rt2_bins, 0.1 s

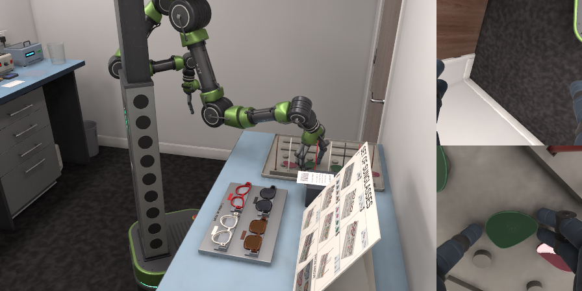R 429 -563 923, -1 0 -100, -98 -18 1, 57, tips 0 -37 145, 12 36 146, -12 37 146. L 235 192 919, 51 -16 -84, -82 20 -53, 126, tips 0 75 145, 12 -74 147, -12 -74 147. Base. Camera -292 -1709 1652, 27 85 -44, 95 -31 -2

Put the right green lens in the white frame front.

0 128 128 128 128 128 128 161 128 128 128 128 128 128 128 128 128 128 128 128 128 128 128 0 128 128 128 128 128 128 128 128 128 128 128 128
